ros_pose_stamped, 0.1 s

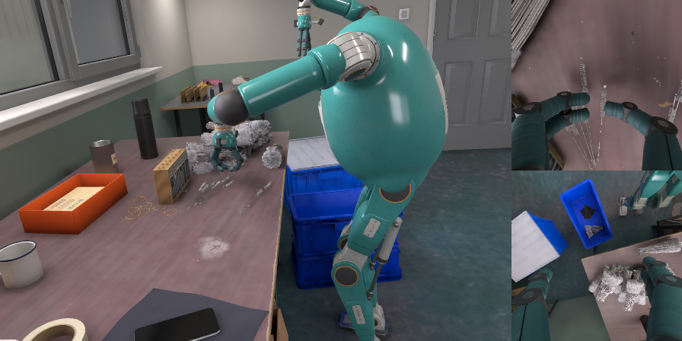R 299 -451 1141, 0 0 -100, 0 100 0, 126, tips 0 -75 146, 12 74 147, -12 74 147. L 463 136 796, 2 -1 -100, -98 19 -2, 18, tips 0 18 130, 12 -17 131, -12 -17 131. Base. Camera -89 1319 1273, 33 -88 -35, -94 -32 -8
right_pose: {position: {x: 0.2985, y: -0.4513, z: 1.1410}, orientation: {x: 0.000, y: -1.000, z: 0.001, w: 0.001}}
right_gripper: {position: 0.1261}
right_thumb: {thumb_x: 0.0000, thumb_y: -0.0749, thumb_z: 0.1456}
right_index: {index_x: 0.0115, index_y: 0.0736, index_z: 0.1467}
right_middle: {middle_x: -0.0115, middle_y: 0.0736, middle_z: 0.1467}
left_pose: {position: {x: 0.4634, y: 0.1358, z: 0.7962}, orientation: {x: -0.636, y: 0.772, z: -0.012, w: 0.003}}
left_gripper: {position: 0.0176}
left_thumb: {thumb_x: 0.0000, thumb_y: 0.0180, thumb_z: 0.1296}
left_index: {index_x: 0.0115, index_y: -0.0167, index_z: 0.1307}
left_middle: {middle_x: -0.0115, middle_y: -0.0167, middle_z: 0.1307}
base: {forward: 0.0000, left: 0.0000, turn_left: 0.000}

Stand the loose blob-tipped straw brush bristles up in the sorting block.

left_pose: {position: {x: 0.4575, y: 0.1482, z: 0.7811}, orientation: {x: -0.634, y: 0.773, z: -0.027, w: 0.015}}
left_gripper: {position: 0.0180}
left_thumb: {thumb_x: 0.0000, thumb_y: 0.0189, thumb_z: 0.1298}
left_index: {index_x: 0.0115, index_y: -0.0170, index_z: 0.1304}
left_middle: {middle_x: -0.0115, middle_y: -0.0170, middle_z: 0.1304}
base: {forward: -0.0003, left: 0.0001, turn_left: 0.000}
